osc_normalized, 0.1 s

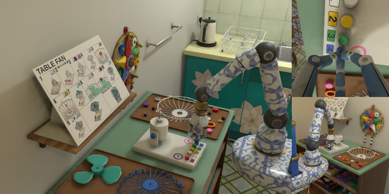R 393 131 66, 1 0 -100, 91 -40 1, 0, tips 0 -6 145, 7 4 145, -6 4 145. Base. Camera 114 1444 1007, 35 -81 -47, -91 -41 2

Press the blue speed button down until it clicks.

[0.000, -0.002, 0.032, 0.000, 0.000, 0.000, 1.00, 0.000, 0.007, -0.005, -0.007, -0.007, -0.005, 0.008, -0.004, -0.005, 0.000, 0.000, 0.000]
